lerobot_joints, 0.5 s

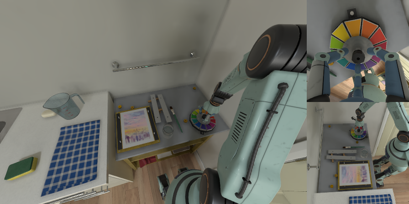R joints 36 26 117 9 30 116, 335 -254 65, 0 0 -100, -93 -36 0, 53, tips 0 -35 146, 30 17 146, -30 18 147. Torso joints 275. Base. Camera 46 191 700, 61 -16 -78, -25 -97 0
{"j1.pos": 35.6, "j2.pos": 26.2, "j3.pos": 117.2, "j4.pos": 9.4, "j5.pos": 30.5, "j6.pos": 115.6, "grip.pos": 38, "thumb_x.pos": 0.0, "thumb_y.pos": -34.7, "thumb_z.pos": 146.3, "index_x.pos": 30.0, "index_y.pos": 16.6, "index_z.pos": 146.1, "middle_x.pos": -30.3, "middle_y.pos": 17.6, "middle_z.pos": 146.6, "t1.pos": 275.3, "forward.pos": 0.0, "left.pos": 0.0, "turn_left.pos": 0.0}

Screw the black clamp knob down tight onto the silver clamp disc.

{"j1.pos": 35.1, "j2.pos": 16.2, "j3.pos": 118.1, "j4.pos": 7.4, "j5.pos": 39.4, "j6.pos": 118.5, "grip.pos": 37, "thumb_x.pos": 0.0, "thumb_y.pos": -34.5, "thumb_z.pos": 146.3, "index_x.pos": 31.0, "index_y.pos": 16.2, "index_z.pos": 145.9, "middle_x.pos": -30.6, "middle_y.pos": 17.6, "middle_z.pos": 146.7, "t1.pos": 275.3, "forward.pos": 0.0, "left.pos": 0.0, "turn_left.pos": 0.0}
